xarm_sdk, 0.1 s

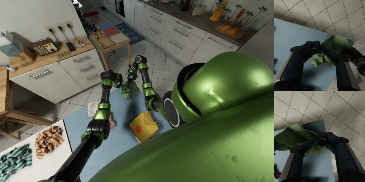R 588 -337 913, 12 -1 -99, -14 -99 -1, 0, tips 0 -6 143, 12 7 145, -12 6 145. L 596 -192 913, 12 -1 -99, 18 -98 3, 0, tips 0 6 143, 12 -7 145, -12 -7 145. Base. Camera 91 -42 1619, 43 -30 -85, -58 -82 0
right.set_servo_cartesian([588.5, -336.7, 913.0, -179.3, -7.0, -8.1])
right.set_gripper_position(0)
right.move_thumb(0.0, -6.4, 142.8)
right.move_index(11.5, 6.9, 145.0)
right.move_middle(-11.5, 6.1, 144.8)
left.set_servo_cartesian([595.9, -192.4, 913.0, 178.2, -6.9, 10.7])
left.set_gripper_position(0)
left.move_thumb(0.0, 5.9, 142.7)
left.move_index(11.5, -6.6, 145.0)
left.move_middle(-11.5, -6.6, 145.1)
base.move(0.0, 0.0, 0.0)

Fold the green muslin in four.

right.set_servo_cartesian([587.3, -329.5, 940.2, -178.6, -11.2, -9.2])
right.set_gripper_position(4)
right.move_thumb(0.0, -1.4, 140.8)
right.move_index(11.5, 2.2, 143.0)
right.move_middle(-11.5, 1.3, 142.8)
left.set_servo_cartesian([594.1, -177.5, 942.2, 177.5, -11.1, 9.8])
left.set_gripper_position(3)
left.move_thumb(0.0, 1.1, 140.6)
left.move_index(11.5, -3.0, 142.9)
left.move_middle(-11.5, -1.6, 143.0)
base.move(0.0, 0.1, 0.0)
